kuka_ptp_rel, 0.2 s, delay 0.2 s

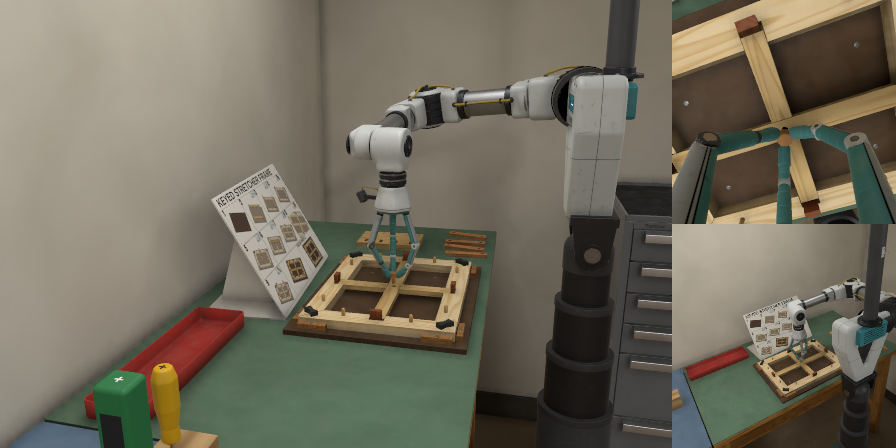R joints 85 22 -97 101 -96 82 38, 418 36 67, -1 1 -100, -74 -67 0, 13, tips 0 -12 199, 12 7 199, -12 7 199. Torso joints 417. Base. Camera 163 1333 556, 28 -92 -27, -96 -28 -2

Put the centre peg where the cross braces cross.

PTP_REL {A1 -0.37, A2 0.01, A3 -0.23, A4 -0.11, A5 -0.40, A6 -0.31, A7 -0.04}
GRIP(0.0)
